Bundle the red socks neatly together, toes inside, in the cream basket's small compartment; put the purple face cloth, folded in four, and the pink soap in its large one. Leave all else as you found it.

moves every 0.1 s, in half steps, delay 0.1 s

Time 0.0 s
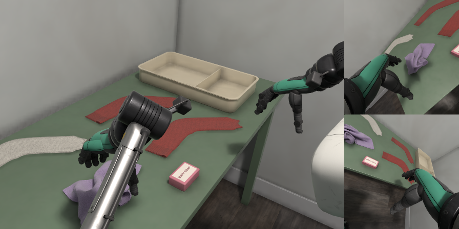C532 R579607424501600500431501573096t515488623i521606624m504606625r487607622l472604602e668602417 L481611370500600500569500428096t515512623i521394624m504394625r487393622l472396602e479604279

hold
B501499500
B504497498
B508495497
B512493495
B516490494
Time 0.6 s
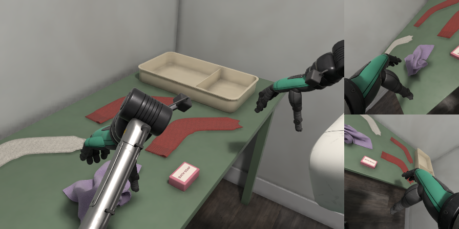C532 R579607427501600500432500573096t515488623i521606624m504606625r487607622l472604602e668602419 L482611373500600500569500427096t515512623i521394624m504394625r487393622l472396602e479604282

B519487492
B522485491
R502500501 B526483490
B529481489
B531479487
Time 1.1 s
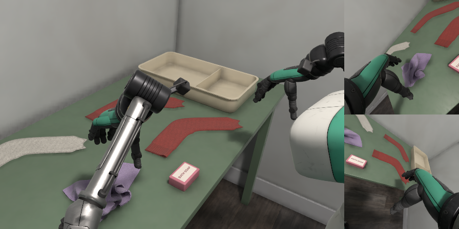C532 R581607442501600500434500576096t515488623i521606624m504606625r487607622l472604602e669602430 L482611392500600500566501425096t515512623i521394624m504394625r487393622l472396602e476604299

B533478486
B536477486
B537476486
B538475485
B538474484
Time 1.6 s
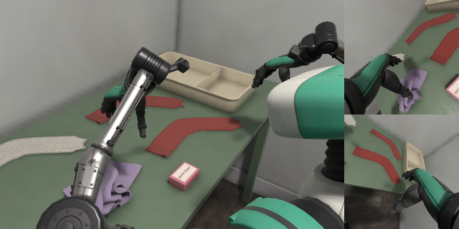C532 R585607466501600500438501579096t515488623i521606624m504606625r487607622l472604602e672602449 L483611421500600500562500422096t515512623i521394624m504394625r487393622l472396602e473604328

B539474484
B538474485
B538475485
B537476485
L501498498 B535477486
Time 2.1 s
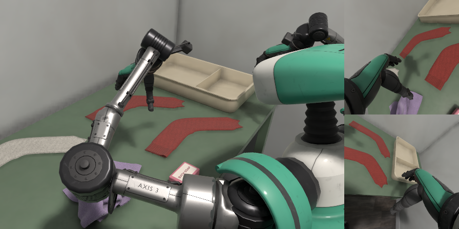C532 R591607492501600500443501582096t515488623i521606624m504606625r487607622l472604602e677602470 L487611453500600500557500418096t515512623i521394624m504394625r487393622l472396602e471604360

B533478487
B531479488
B529481489
B526483490
B523485490
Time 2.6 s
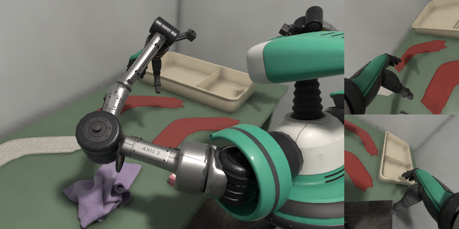C532 R597607513501600500447501585096t515488623i521606624m504606625r487607622l472604602e682602487 L491611479500600500553500415096t515512623i521394624m504394625r487393622l472396602e471604388

B519487492
B515490494
B511493495
B508495497
hold
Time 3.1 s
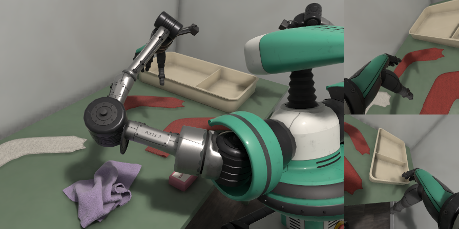C532 R600607523501600500449501586096t515488623i521606624m504606625r487607622l472604602e686602496 L494611492500600500551500414096t515512623i521394624m504394625r487393622l472396602e472604403

hold
hold
hold
hold
hold
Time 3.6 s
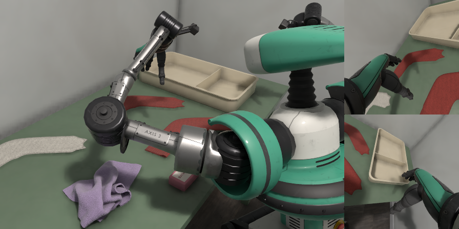C532 R600607523501600500449500586096t515488623i521606624m504606625r487607622l472604602e686602497 L494611492500600500551500414096t515512623i521394624m504394625r487393622l472396602e472604404

R499510502e494518508 L499510502e500526513
R499528502498500499500e484548521 L499528502498500499500e499570534
R498546503e477572530 L499548504e500600547
R496552505e476580532 L498554506e498606549
R499542502e474576531 L499542502e501596548
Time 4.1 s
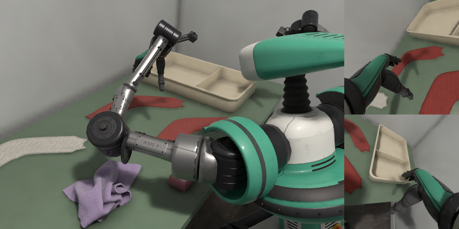C532 R600615524501600499449502586096t515488623i521606624m504606625r487607622l472604602e683611501 L494619493501600499551499414096t515512623i521394624m504394625r487393622l472396602e471617410

R504528495e469570534 L502526497e504582551
R505508494502500501500e470550530 L505504494502500501500e502546537
R504496495e482522517 L505494494
hold
hold
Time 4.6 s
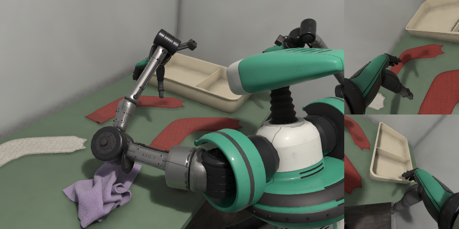C532 R600620524501600500449501586096t515488623i521606624m504606625r487607622l472604602e677627508 L494624493500600500551500414096t515512623i521394624m504394625r487393622l472396602e472634420

hold
hold
hold
Li501500500r500511501l500502501
Li502500500m501500500r500542494l502524507
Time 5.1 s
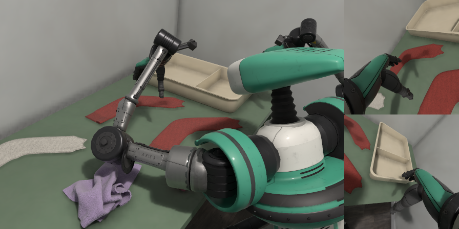C532 R600620524501600500449501586096t515488623i521606624m504606625r487607622l472604602e677626508 L494623492500600500551500414096t515512623i521394624m504394625r488394622l472396602e472633420

Li502500500m502500500r502563467l506554496
Lr503548448l507560467
Ll504536455
Ll501509467
Ll500499486
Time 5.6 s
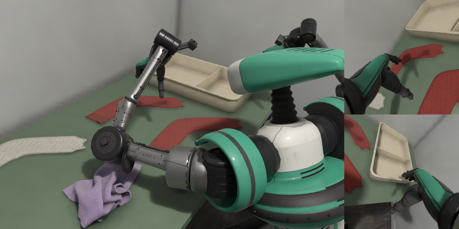C532 R600620524501600500449501586096t515488623i521606624m504606625r487607622l472604602e677626508 L494623492500600500551500414096t515512623i523394624m506394625r490460572l479463569e472633420

Lr500500495l501499495
Ll501499497
Ri501500500r500489501l500498501 Lr500500498
Ri502500500m501500500r500458494l502476507 Lr500500499
Ri502500500m502500500r502437467l506446496
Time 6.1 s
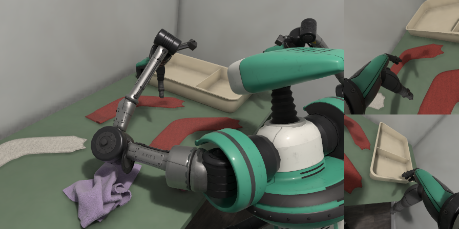C532 R600620524501600500449501586096t515488623i522605624m504606625r487598623l472602604e677626508 L494623492500600500551500414096t515512623i523394624m506394625r490460567l479461560e472633420

Rm502500500r503452448l507440467
Rl504464455
Rl501491467
Rl500501488
Rr500501495l501501495
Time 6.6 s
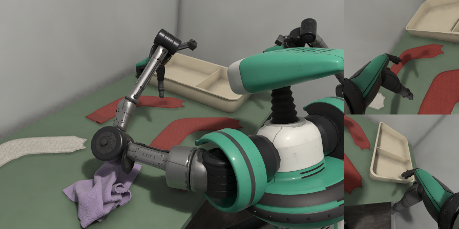C532 R600620524501600500449501586096t515488623i523606624m506606625r490540571l478538564e677626508 L494623492500600500551500414096t515512623i523394624m506394625r490460566l479461560e472633420

Rl501501497
R497500498499500502500r500500498
R488500496495502506500r500500499l500500499
R479502494492502511500
R473502492489502514500
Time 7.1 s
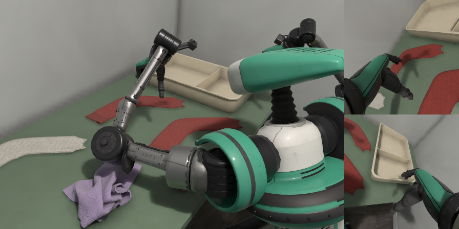C532 R599620523498600497450501587096t515488623i523606624m506606625r490540566l479539560e676627508 L494623492500600500551500414096t515512623i523394624m506394625r490460566l479461560e472633420

R467502490486504519500e497500500
R458502489480506523500e496500502
R452500484476508525500e494502505
R446498479471508528500e490506507
R441496478464510531500e488502506
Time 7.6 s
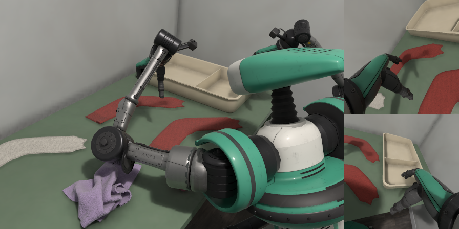C532 R587620519478596481454507588096t515488623i523606624m506606625r490540566l479539560e675627510 L494623492500600500551500414096t515512623i523394624m506394625r490460566l479461560e472633420

R438494476459512532500e491504506
R433488472454514535500e488506506
R432484471446518535500e487508508
R432478471439520534500e487506508
R432472471430520533500e486512509
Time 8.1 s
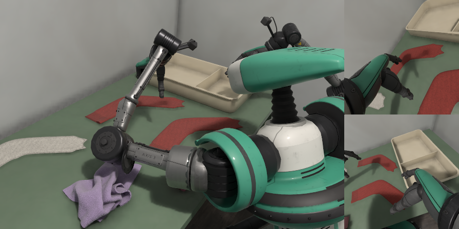C532 R570617512450573453460529587096t515488623i523606624m506606625r490540566l479539560e671629512 L494623492500600500551500414096t515512623i523394624m506394625r490460566l479461560e472633419

R432468474423522532500e484510508 L500498500
R433462480416524529500e481512508
R435458486408524526500e481510508
R439456494402524521500e481512508
R442458504394524518500e478514509
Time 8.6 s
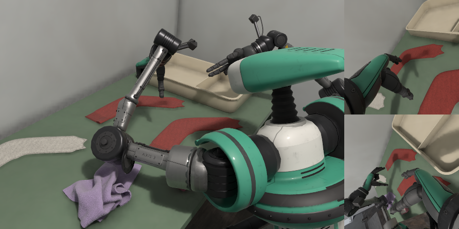C532 R548604505423503436462578550096t515488623i523606624m506606625r490540566l479539560e665631514 L494623492500600500551500414096t515512623i523394624m506394625r490460566l479461560e472633419

R444460515389522514500e478514509
R447466528383520510500e477514508
R448472539377518508500e477514508
R451482548374516505500e477514508
R452494557370514503500e475516506
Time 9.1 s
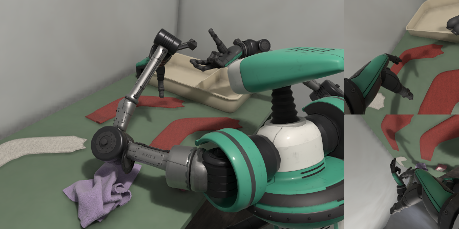C532 R533593513416448485455582463096t515488623i523606624m506606625r490540566l479539560e659634517 L494623492500600500551500414096t515512623i523394624m506394625r490460566l479461560e472633419

R454506565368510503500e474514505
R454512571364508505500e472512507
R456496572368508513500e466506509
R462460564393510522500e459490512
R470436553422516524500e457474510
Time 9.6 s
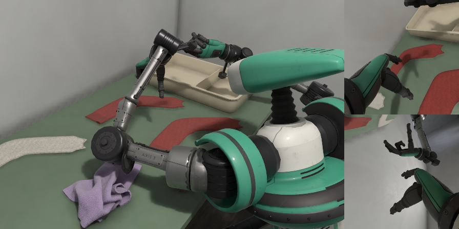C532 R520593534421467552447493415096t515488623i523606624m506606625r490540566l479539560e651637519 L494623493500600500551500414096t515512623i523394624m506394625r490460566l479461560e472633420

R474442548437518518500e457468510
R472458544441518508500e457464508
R470480540442518501500e458464506
R470494530443516492500e460460503
R468512519444514485500e462460501
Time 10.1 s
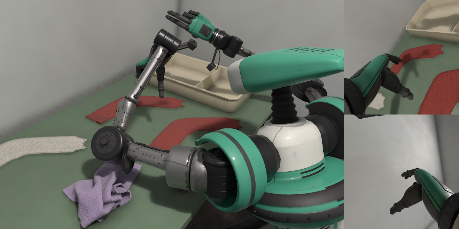C532 R513583547434499575438444445096t515488623i523606624m506606625r490540566l479539560e639628521 L494623493500600500551500414096t515512623i523394624m506394625r490460566l479461560e472633420

R471520506448512479500e461458498
R477528498451510476500e465460496
R485520496456508475500e472460494
R493512500461504478500
R498508499463500480500
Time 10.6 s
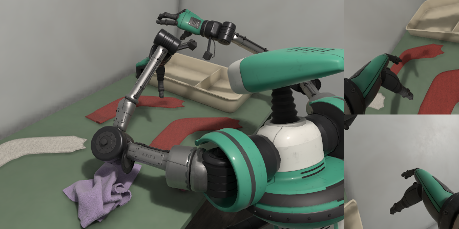C532 R507591549446546571422440480096t515488623i523606624m506606625r490540566l479539560e629618521 L494623492500600500551500414096t515512623i523394624m506394625r490460566l479461560e472633419

R500512493464498478500
R498520486464496478500e483470492
R498538483464494475500e483474492
R499562484462496471500e482486494
R501580486461498468500e479490494
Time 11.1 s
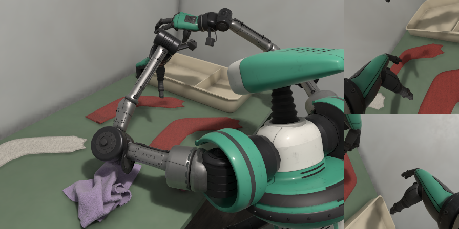C532 R507599546458577548411454496096t515488623i523606624m506606625r490540566l479539560e624610519 L494623492500600500551500414096t515512623i523394624m506394625r490460566l479461560e472633420

R502588484462498467500e479492494
R507576480466496469500e481496496
R511566478469496472500e481498496
R513556480472498474500e484496495
R513542480476498479500e486492495
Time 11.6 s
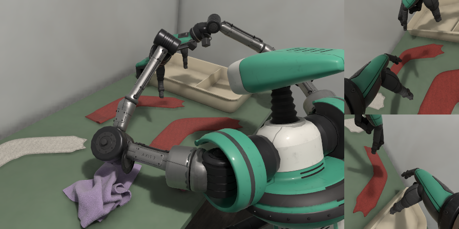C532 R509621540483597519402482504096t515488623i523606624m506606625r490540566l479539560e619608518 L494623493500600500551500414096t515512623i523394624m506394625r490460566l479461560e472633420

R512536481479498482500e485496496
R509524484484498485500e488496496
R508522489487498488500e492500497
R506512489490498493500
R505506494494498495500
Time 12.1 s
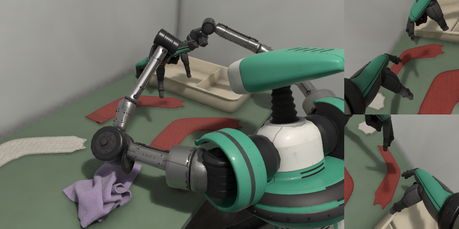C532 R513630535497600502400497504096t515488623i523606624m506606625r490540566l479539560e616607517 L494623493500600500551500414096t515512623i523394624m506394625r490460566l479461560e472633419

R502504497
hold
hold
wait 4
L499502502496504502500
R501498498 L495508506489512502500
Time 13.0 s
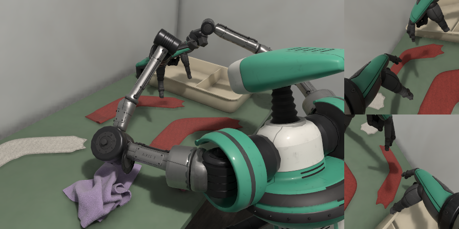C532 R513630534498600500400498504096t515488623i523606624m506606625r490540566l479539560e615608517 L494623492500600500551500414096t515512623i523394624m506394625r490460566l479461560e472633419

L490514510483522500500e500490503
L485520514477530498500e499484502
L479524514474538495500e500480503
L474526518472544494500e500478503
L467526518474548491500e500474503
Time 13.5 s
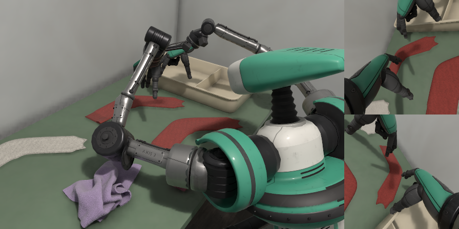C532 R513630534498600500400498504096t515488623i523606624m506606625r490540566l479539560e616608517 L490628495499598482530483406096t515512623i523394624m506394625r490460566l479461560e472630421

L460526517480552487500e500474503
L452522517486552482500e502472501
L445516514494550481500e502470501
L436510512502548481500e502472497
L430506510510542483500e501470498
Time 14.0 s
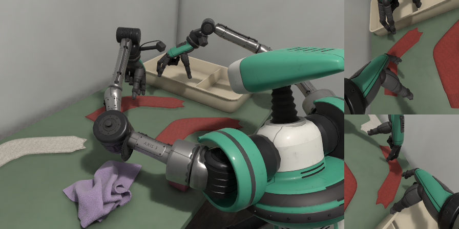C532 R513630534498600500400498504096t515488623i523606624m506606625r490540566l479539560e616607517 L479634499499594466481466408096t515512623i523394624m506394625r490460566l479461559e473622422

L427500510519536484500e501472496
L425494506524530488500e502472494
L426490502528524493500e501474496
L430484500528520496500e505478494
L437484498528514499500e501482496
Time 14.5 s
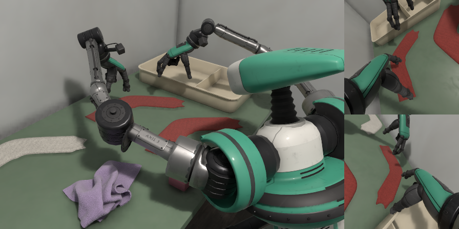C532 R513630534498600500400498504096t515488623i523606624m506606625r490540566l479539560e616608517 L459634502502598482449486416096t515512623i523394624m506394625r490460566l479461559e473614421

L448486496524510501500e500488493
L459486494518506503500e501490496
L475492496510502503500e500496497
L490496500e500496500
L497498500
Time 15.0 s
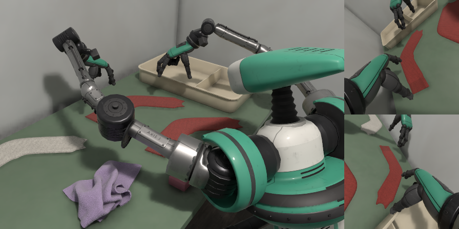C532 R513630534498600500400498504096t515488623i523606624m506606625r490540566l479539560e616608517 L447630502502600501441502419096t515512623i523394624m506394625r490460566l479461559e474611421

hold
hold
R500536500t500501500i500497501m500499500 L501536498t500499500i500503501m500501500
R500570500t500506501i500490501m500493500 L501572498t500494501i500510501m500507500
R500584500t500512501i500486501m500488500e519532512 L498584499t500488501i500514501m500512500
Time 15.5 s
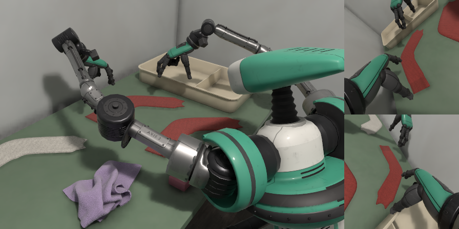C532 R513633534498600500400498504096t515488623i523605625m506606625r490540566l479539560e616609517 L446633502501600501441502419096t515512623i523395625m506394625r490460566l479461559e473612420

R500570500t500514501i500488500m500488500 L500570500502502501500t500486501i501512500m500512500
R501540498t500511500i501489500m500488500 L502540497t500488500i501511500m500512500
Rt500510500i501489500m500488500 L502512497t500489500i500511500m500512500
R501498498500502500500t500512500i500489500m500488500 Lt500487500i500511500m500512500
Rt500513500i500496500m500488500 Lt500488500i500511500m500512500
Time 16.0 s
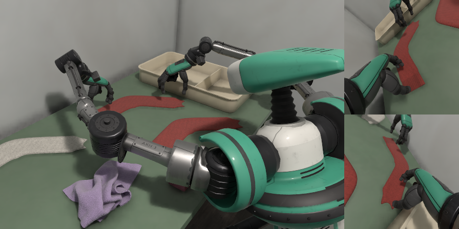C532 R513648534498600500400498503065t515506624i524584626m506587625r490540566l479539560e619615519 L446648502501600502441502419064t515493624i524416626m506413625r490460566l479461559e470620414

R502500501t500504500i500495500m500495500 Lt500490500i500505500m500507500
Rt500503500m500496500 Lt500498500i500504500m500505500
Rt500499500i500499500m500499500 Lt500498500m500503500
Rt500509499i499496499m500495499r500500499l500500499 L502498501t500498499i500504499
Rt500501500i500499500m500499500r499500500l500501500 Lt501489498i499506499m500506499r500499498l500500498
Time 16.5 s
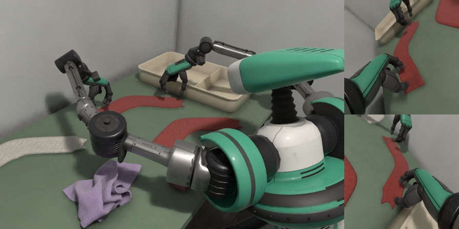C532 R513648534499600500400499504045t515516625i524576626m506576625r490540566l479539560e619615519 L446648502501600502441502419041t515482625i524427626m506426625r490460566l479461559e470620414

R500498500t500505500i500497500m500497500r499500500 L500498500t500499500i500501500m500501500r500499500l499500500
Rt500498500i500501500m500501500r500500501l500500501 Li500497501r500500501l500500501
Rt500499500l500499500 L501498498
Li500498500
R501508498 L498508499
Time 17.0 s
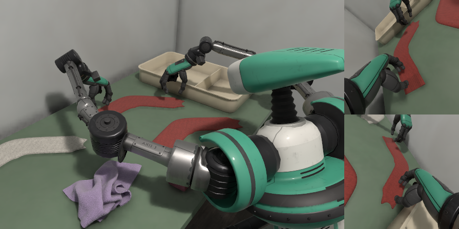C532 R513648534499600500400499504040t515519624i523575625m506574625r490540566l478539560e619615519 L446648502501600502441502419036t515479624i524427626m506428625r490460566l479461560e470620415

R501524498 L497524498
R500536500 L497536498
R498538499 L497538498
R500528497 L497528498
R501514498
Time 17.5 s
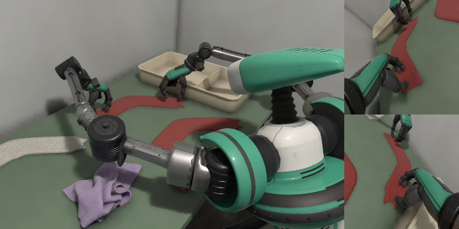C532 R513654534499600500400499504041t515519624i523575625m506575625r490540566l478539560e620618520 L446655502501600501441502419037t515479624i524427625m506427625r490460566l479461560e469623413

R501502498499500502500
hold
L500500500
R500500500 L500502500
R500502500 L500504500
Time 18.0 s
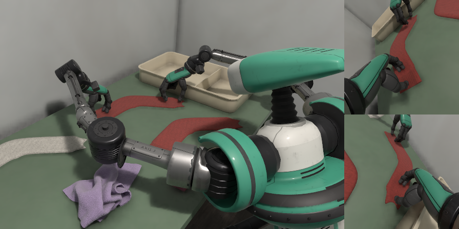C532 R513656534498600499400498504041t515519624i523575625m506575625r490540566l478539560e620619520 L445656501501600502441502419037t515479624i524427625m506427625r490460566l479461560e469624413

R500504500 L501504498
R500504500 L501504498
R500504497 L500504500
R500504497 L500506500
R500506500 Lm501499500
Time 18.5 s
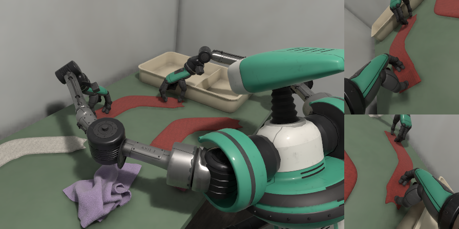C532 R513657534498600500400498504041t515519624i523575625m506575625r490540566l478539560e620620520 L445657502501600502441502419037t515479624i524427625m506427625r490460566l479461560e469624413

R500506500
R500504500
hold
hold
R499500502
R499502502
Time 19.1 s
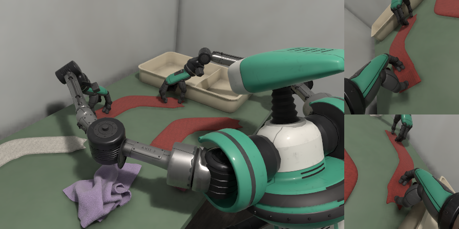C532 R513658534498600500400498504041t515519624i523575625m506575625r490540566l478539560e620620520 L445657502500600502441502419037t515479624i524427625m507427625r490460566l479461560e469624413

R500504500
R500506500 Lt500500501
R500506500 Lm499499501
R500506500
hold
Rt500499500
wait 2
R497506500t500501500 Lt500496499i500501500m500502499
R494506501t501507500i500497500m500497500r500500499l501501499 L500506503t501491498i500503499m500504498r500500498l500500499
